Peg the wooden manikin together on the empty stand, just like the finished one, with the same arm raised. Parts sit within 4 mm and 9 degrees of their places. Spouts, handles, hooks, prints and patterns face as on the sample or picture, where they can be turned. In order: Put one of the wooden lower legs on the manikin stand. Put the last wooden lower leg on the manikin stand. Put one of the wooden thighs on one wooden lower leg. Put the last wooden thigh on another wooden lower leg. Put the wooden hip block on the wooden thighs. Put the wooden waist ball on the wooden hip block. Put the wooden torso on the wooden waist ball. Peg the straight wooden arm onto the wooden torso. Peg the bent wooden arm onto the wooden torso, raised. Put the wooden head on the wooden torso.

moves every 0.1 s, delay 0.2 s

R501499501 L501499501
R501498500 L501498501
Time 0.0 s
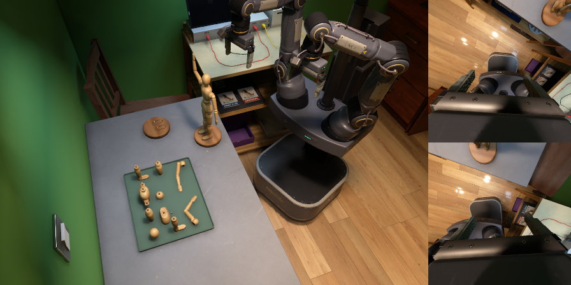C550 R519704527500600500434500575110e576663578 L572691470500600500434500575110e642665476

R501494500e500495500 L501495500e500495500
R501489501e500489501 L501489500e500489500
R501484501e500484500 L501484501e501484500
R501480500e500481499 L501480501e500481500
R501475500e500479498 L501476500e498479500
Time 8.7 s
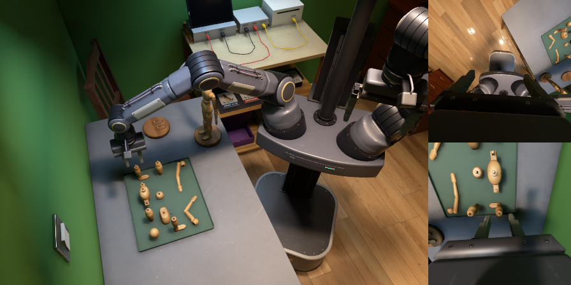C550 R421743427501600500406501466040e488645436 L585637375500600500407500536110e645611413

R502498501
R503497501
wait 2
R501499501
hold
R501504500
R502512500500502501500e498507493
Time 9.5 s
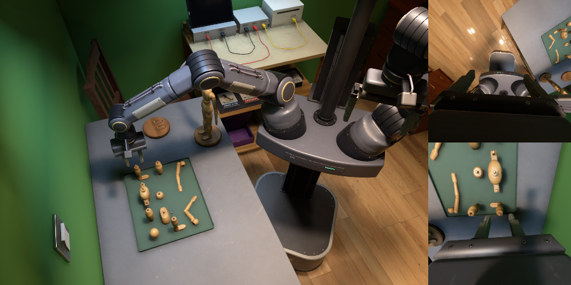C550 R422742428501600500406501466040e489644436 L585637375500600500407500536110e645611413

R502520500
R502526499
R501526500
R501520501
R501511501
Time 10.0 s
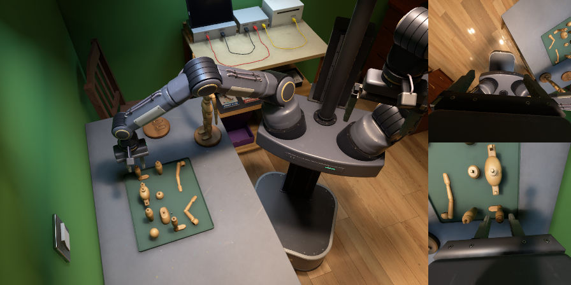C550 R422754427500600500405500467040e486650434 L585637375500600500407500536110e645611413

hold
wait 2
R502499500500500500460
hold
hold
R501498501
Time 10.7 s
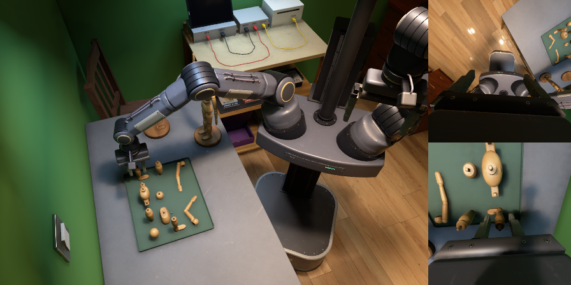C550 R422757427500600500405500468040e485652433 L585637375500600500407500536110e645611413

hold
hold
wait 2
R501495501
R501488502
R502482511500499500500
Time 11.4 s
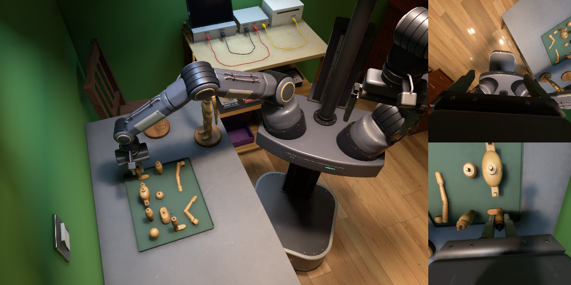C550 R422757427500600500405500467020e485651434 L585637375500600500407500536110e645611413

R504481525500498500500
R505484539500497500500
R505488549e501485521
R506491551500498500500e500488522
R506492553500497500500e499489525
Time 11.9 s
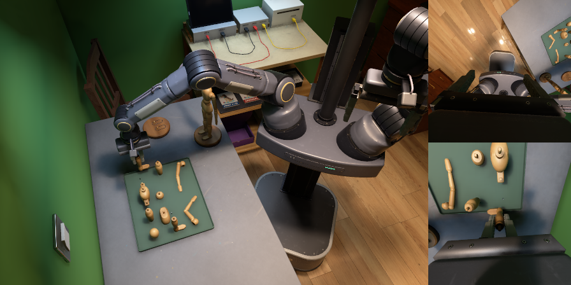C550 R423749440500600500407500464020e486643442 L585636375500600500407500536110e645611413

R506494553500497500500e498491525
R506494554500497500500e497492525
R506494552500497500500e498494524
R506495553500497500500e498496524
R506495552e497499524
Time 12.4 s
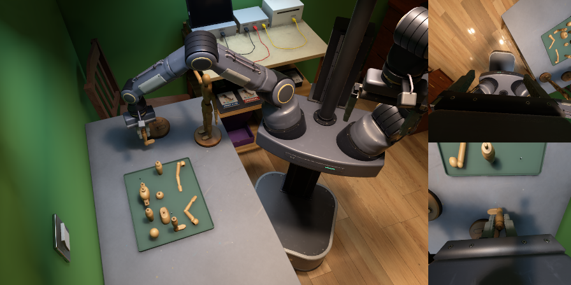C550 R426746469500600500408500460020e485638456 L585636375500600500407500536110e645611413

R505497548500498500500e496501521
R505499543501497501500
R504503532
R503506522500498500500 L502500500
R502509510
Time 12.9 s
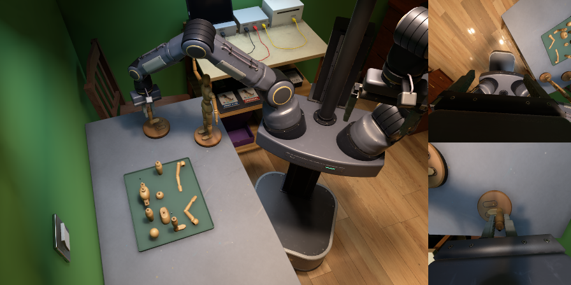C550 R428745495499600500411499455020e483638467 L585636375500600500407500536110e645611413

R501508503
R501504500
R501501500
hold
hold
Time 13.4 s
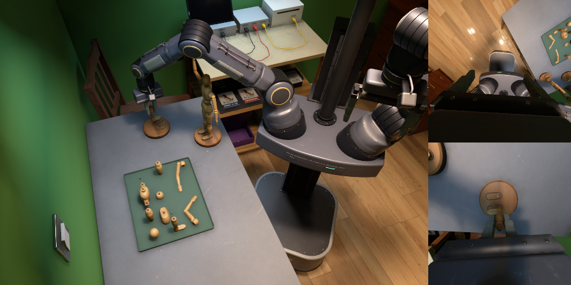C550 R428749499500600500411500454020e482641469 L585637375500600500407500536110e645611413

hold
R502501500
R503502500500499500500
R503503501
R502502501
R501502500
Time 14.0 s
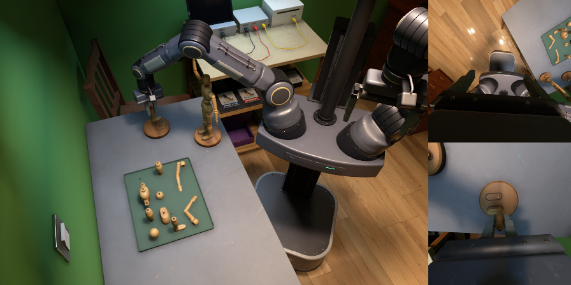C550 R429750498500600500412500453020e481641469 L585637375500600500407500536110e645611413

R501502500
R501502501
R501503501
hold
hold
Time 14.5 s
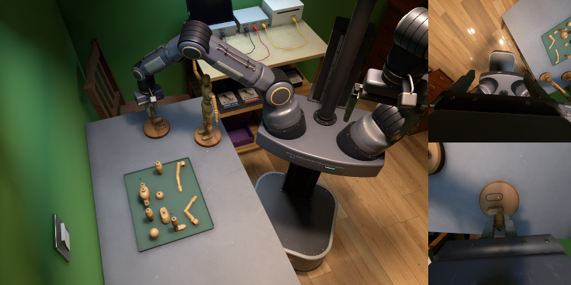C550 R429751498500600500412500453020e481642469 L585637375500600500407500536110e645611413

hold
R501503501
R501505501
R502507501
R502508500
R502509500
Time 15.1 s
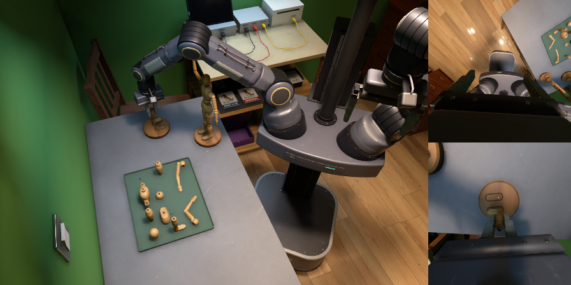C550 R428752499500600500412500453020e480642469 L585637375500600500407500536110e645611413

R501509500
R501506500
R502503500
R502501500
R502499500
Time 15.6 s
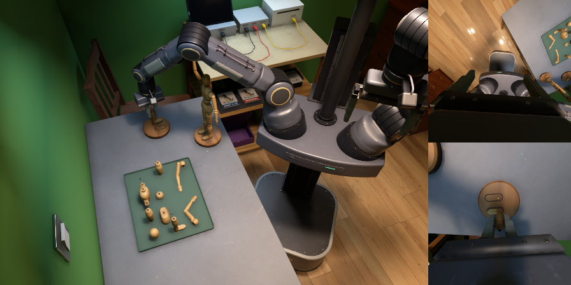C550 R428753498500600500412500453020e480643469 L585637375500600500407500536110e645611413

hold
hold
hold
R502499500500500500520
hold
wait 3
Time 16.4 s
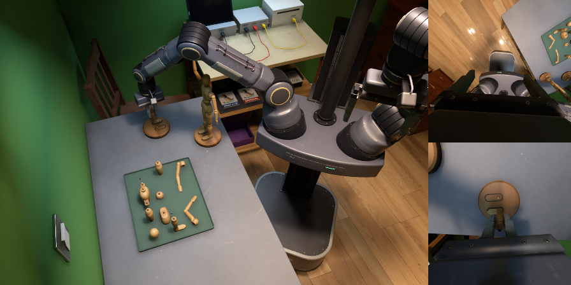C550 R428753498499600500412499453020e480643469 L585637375500600500407500536110e645611413

hold
R501495501
R501489500
R506487493
R513489481500501500500
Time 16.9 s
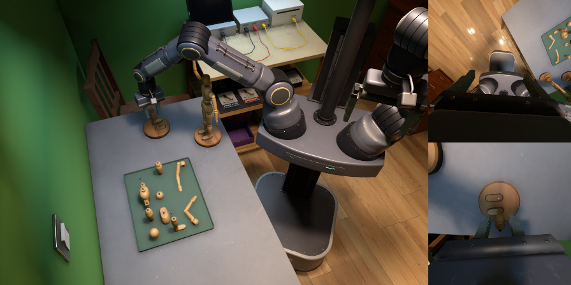C550 R429752498500600500412500453040e481641469 L585637375500600500407500536110e645611413

R520491468e516483483
R525494459500502500500
R526496454
R525496452500502500500
R522497450500503500500
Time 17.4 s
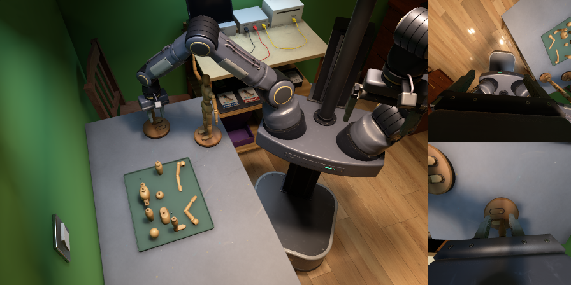C550 R438747483499600500410500455040e490632461 L585637375500600500407500536110e645611413

R519497449500503500500
R517497449500502500500
R515497447500502500500e514497474
R513497447500502499500e512500472
R511497447499502499500e511502473
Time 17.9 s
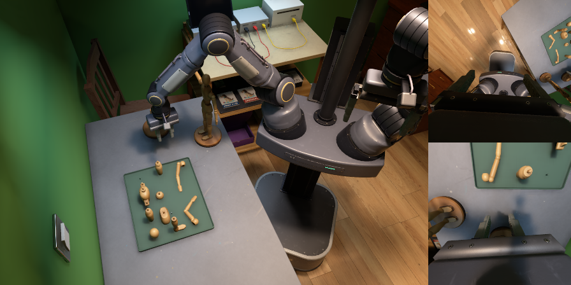C550 R448746455499600500409499460040e499627450 L585637375500600500407500536110e645611413

R509497447499502500500
R508497447500502500500
R509497446500502500500
R509497446499502500500
R510496447499502500500
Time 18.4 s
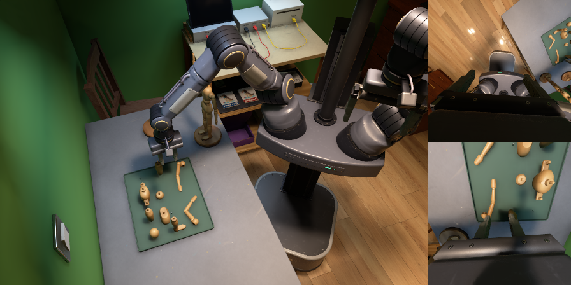C550 R453745425500600501407500463040e506629435 L585637375500600500407500536110e645611413

R509496448500503500500
R509497446e513514471
R509498446499502500500e513516471
R509497450499502500500
R507497457
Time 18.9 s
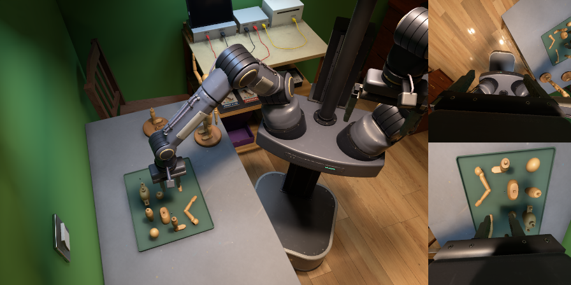C550 R458744395500600500406500467040e513636420 L585637375500600500407500536110e645611413

R506498465500501500500
R504498476
R503498486
hold
hold
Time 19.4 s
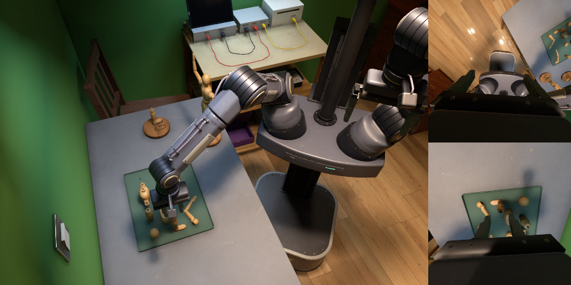C550 R461743375500600500405500470040e515642413 L585637375500600500407500536110e645611413

hold
hold
hold
R500500501
hold
hold
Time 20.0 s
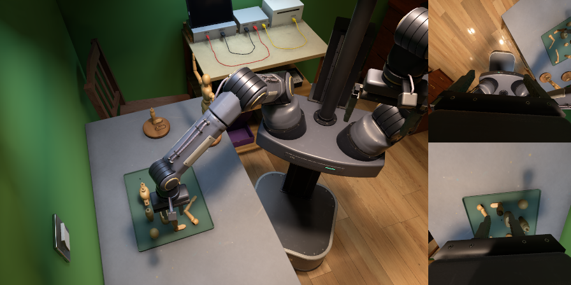C550 R461743375500600500405500469040e515642413 L585637375500600500407500536110e645611413

hold
R500508501
R500517501
R500525501
R501527500
R501523501
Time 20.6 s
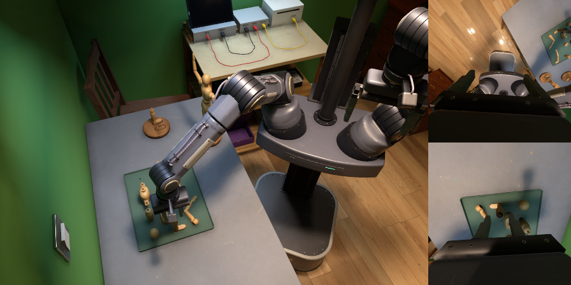C550 R460748375500600500405500470040e513645411 L585637375500600500407500536110e645611413

R501515501
R501507501
hold
hold
hold
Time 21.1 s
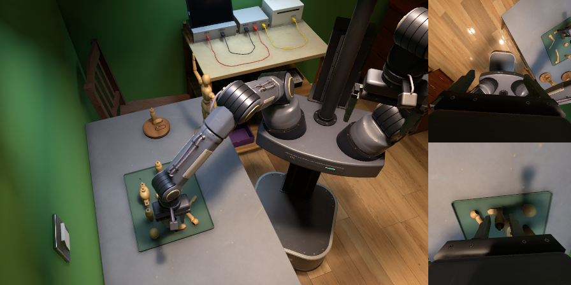C550 R461757375500600500405500469040e511649409 L585637375500600500407500536110e645611413

R501499500500500501460
hold
R501499501
hold
hold
hold
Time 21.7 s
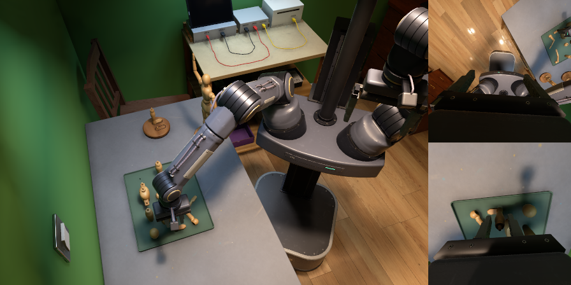C550 R461757375499600500405500469022e512649409 L585637375500600500407500536110e645611413

R500495501
R500487502e504495501
R500482511e504488506
R499482526500499500500e500481514
R496486540e496479520
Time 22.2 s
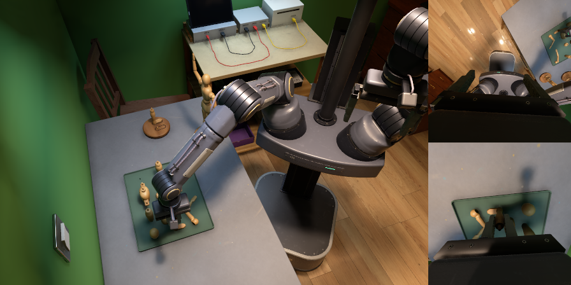C550 R460754376499600500405499469020e513646410 L585637375500600500407500536110e645611413

R494490549500499500500e493479524
R494494552500498499500e491481525
R494495553500498500500e490483526
R494496554500498500500e490485527
R495496555e490487527
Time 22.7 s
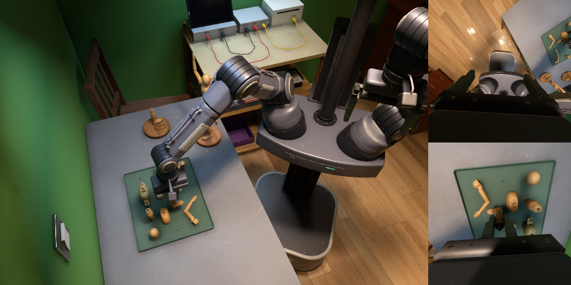C550 R457749399500600500406500467020e509635424 L585637375500600500407500536110e645611413

R495496553500498500500
R494496554
R494496555501498500500
R494496553501498500500
R493496553500498500500
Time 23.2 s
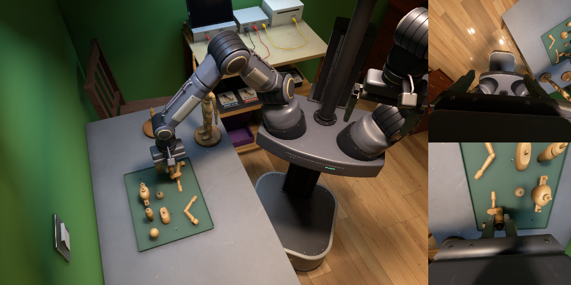C550 R454747429500600499407500464020e503628440 L585637375500600500407500536110e645611413

R492496553e492497523
R490496554500499500500
R488496552501498500500
R484496551501498500500
R481497549500498501500
